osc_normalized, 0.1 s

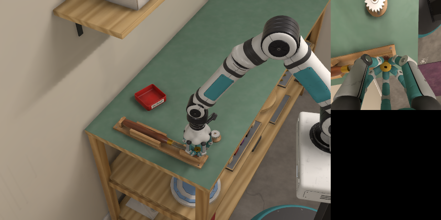R 523 -25 69, 0 0 -100, -5 100 0, 20, tips 0 -21 147, 20 -4 147, 9 14 146, -9 13 146, -17 -5 146. Base. Camera 374 995 1393, 17 -66 -73, -98 -20 -5

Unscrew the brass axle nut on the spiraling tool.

[0.000, 0.000, 0.000, 0.000, -0.001, 0.315, 0.94, 0.000, 0.000, 0.000, 0.000, 0.000, 0.000, 0.000, 0.000, 0.000, 0.000, 0.000, 0.000, 0.000, 0.000, 0.000, 0.000, 0.000, 0.000]
